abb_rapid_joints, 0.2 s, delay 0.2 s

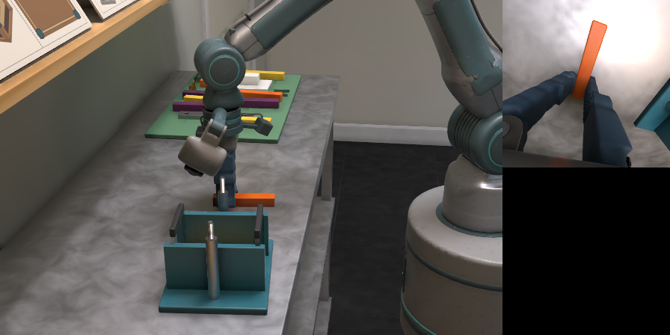R joints -40 21 104 -1 56 17, 425 328 15, 0 -1 -100, -40 92 -1, 18. Torso joints 16. Base. Camera -118 1296 574, 41 -81 -41, -90 -44 -2
MoveAbsJ [-40.0,21.1,103.8,-0.7,55.6,16.8], vmax, fine, tool0;
g_MoveTo 18.1;
Set_torso [16.2];
Set_base [0.0,0.0,0.0];

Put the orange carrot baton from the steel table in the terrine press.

MoveAbsJ [-39.9,19.9,103.0,-0.5,57.1,16.4], vmax, fine, tool0;
g_MoveTo 10.9;
